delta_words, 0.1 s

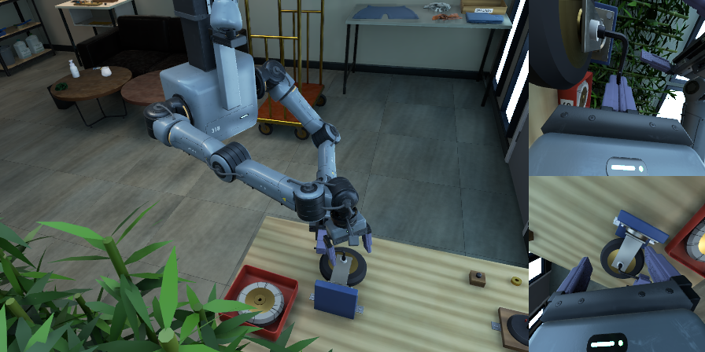R 184 807 690, 16 98 -6, -95 14 -26, 94. L 116 875 772, -20 0 -98, 1 -100 -1, 5. Base. Camera 1014, -4 60 80, 100 7 0

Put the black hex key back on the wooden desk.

R down 1 away 1 tipaway 0 L left 1 up 2 near 1 ccw 3 close 5 B500500500
